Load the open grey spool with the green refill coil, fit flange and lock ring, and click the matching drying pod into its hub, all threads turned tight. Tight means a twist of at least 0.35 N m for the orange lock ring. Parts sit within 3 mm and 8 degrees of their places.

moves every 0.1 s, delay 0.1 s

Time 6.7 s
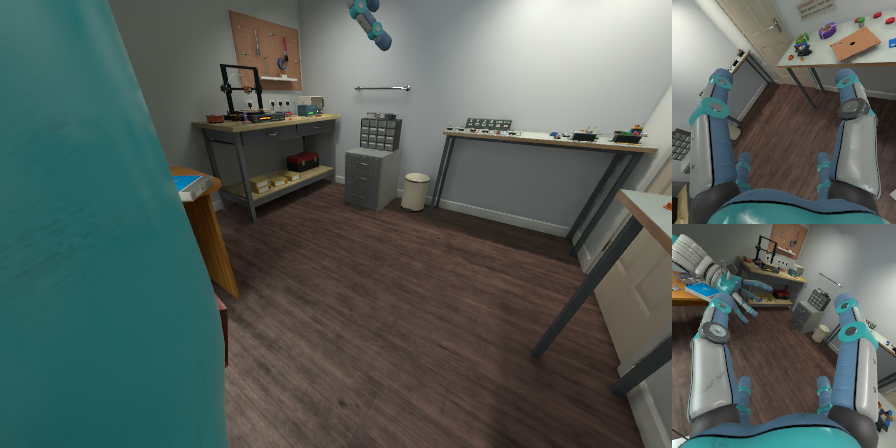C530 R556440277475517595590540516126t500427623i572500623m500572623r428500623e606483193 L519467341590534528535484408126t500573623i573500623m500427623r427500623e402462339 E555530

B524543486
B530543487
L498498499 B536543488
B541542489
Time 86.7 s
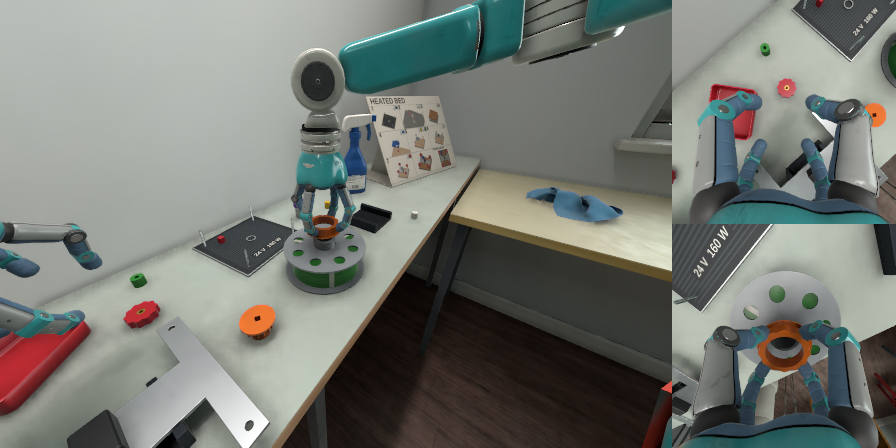C530 R494549338500600500590500457047t500471622i530500623m500531622r469500622e564477335 L428540290490585551556462574066t500539623i540500623m500461623r461500624e386512211 E468530

Ri463503479m498462479r537503478
R500500500i463503479m498462479r537503478
R501502499i463503480m498462480r537503479
R501505499i463503479m498462479r537503479e499500500
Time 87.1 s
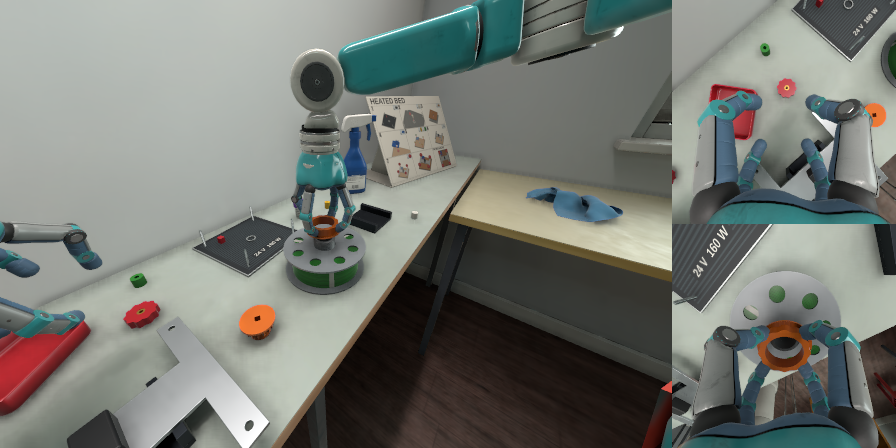C530 R494549339500600500590500457047t500471622i530500623m500531622r469500622e564477335 L428540290490585551556462574066t500539623i540500623m500461623r461500624e386512211 E468530

R501506499i463503479m498462479r537503479
R500504499i463503479m498462479r537503479
R500503499i463503479m498462479r537503479
R501503499i463503479m498462479r537503479
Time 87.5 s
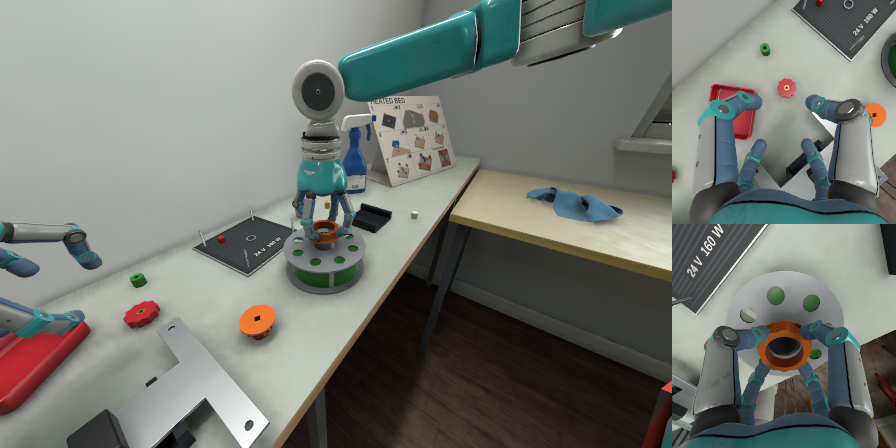C530 R494552338500600500590500457047t500471622i530500623m500531622r469500622e564478334 L428540290490585551556462574066t500539623i540500623m500461623r461500624e386512211 E468530

R501503499i463503479m498462479r537503479
R500503499i463503479m498462479r537503479
R500504499i463503479m498462479r537503479
Ri463503479m498462479r537503479
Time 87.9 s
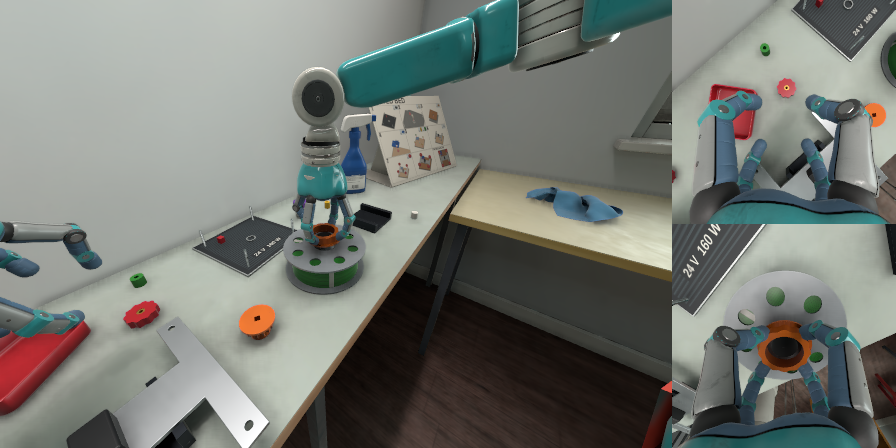C530 R494553338500600500590500457047t500471622i530500623m500531622r469500622e563479334 L428540290490585551556462574066t500539623i540500623m500461623r461500624e386512211 E468530

R501500500i463503479m498462479r537503479
Ri463503479m498462479r537503479
Rt500526487i463503480m498462479r537503479
Ri463503480m498462479r537503479
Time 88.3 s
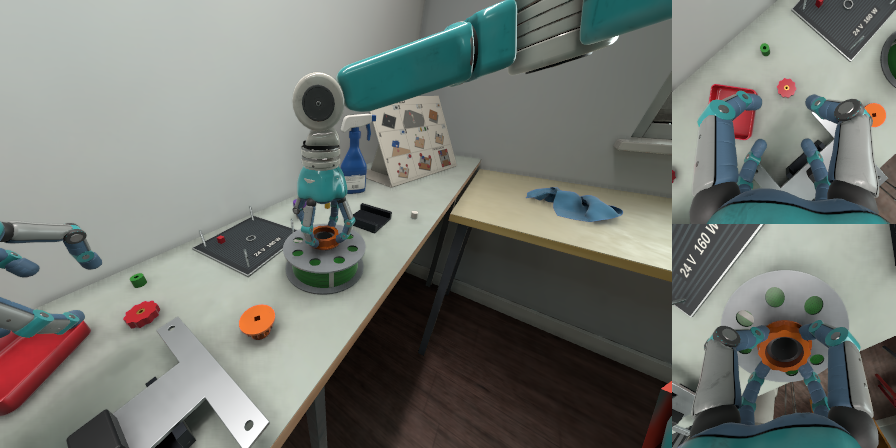C530 R494555338500600500590500457047t500471622i530500623m500532622r469500622e563480334 L428540290490585551556462574066t500539623i540500623m500461623r461500624e386512211 E468530

Ri463503480m498462479r537503479
Ri463503480m498462479r537503479
Ri463503480m498462479r537503479
Ri463503480m498462479r537503479
